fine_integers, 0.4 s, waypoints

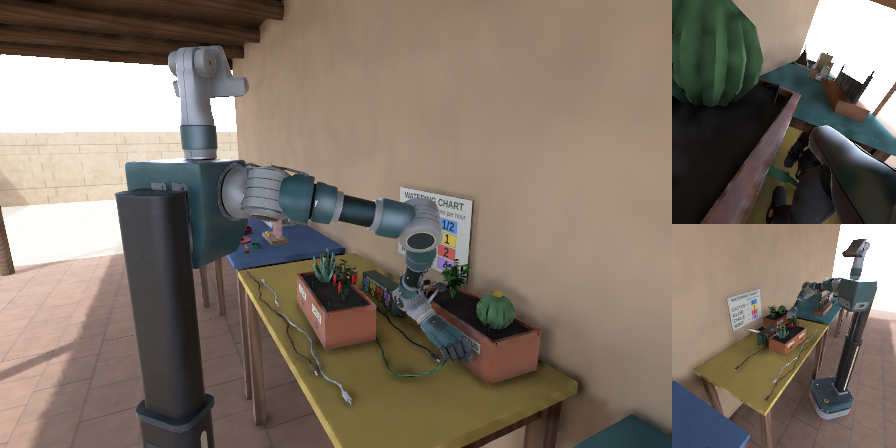R 347 -580 30, 9 -41 -91, -70 -67 23, 15, tips 18 25 107, 18 65 107, 6 44 67, -10 41 59, -22 41 53. Base. Camera -608 -580 626, 91 35 -23, 36 -93 -1
34738,-58005,2965,25661,-10271,3414,1455,1757,2465,10720,1760,6489,10747,619,4351,6744,-993,4149,5916,-2216,4084,5342,0,0,0

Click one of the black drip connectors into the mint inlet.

34821,-57876,2969,25668,-10267,3415,1202,1743,2702,10644,1745,6568,10745,619,4316,7333,-991,4115,6415,-2184,4013,5768,23,-27,8
